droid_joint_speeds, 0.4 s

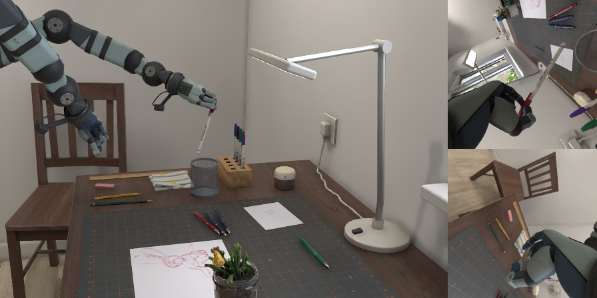R joints 148 13 31 127 3 3 -81, 438 -35 179, 41 -13 -90, 10 99 -10, 18, tips 14 18 91, 14 61 91, 5 36 62, -9 34 55. L joints 121 3 10 65 -25 6 -94, 759 83 255, 88 10 -45, -14 99 -6, 0, tips 19 -29 91, 16 -45 91, 5 -38 53, -9 -37 47. Torso joints 657. Camera 463 -1209 563, 23 92 -31, 97 -24 1

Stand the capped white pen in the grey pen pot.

[0.03, 0.01, 0.00, 0.05, 0.00, 0.02, 0.01, 0.77, 0.000, 0.000, 0.000, 0.000, 0.000, 0.000, 0.000, 0.000, 0.000, 0.000, 0.000, 0.000, -0.09, -0.02, -0.03, -0.02, 0.01, 0.14, -0.07, 1.00, 0.000, 0.000, 0.000, 0.000, 0.000, 0.000, 0.000, 0.000, 0.000, 0.000, 0.000, 0.000, 0.000]
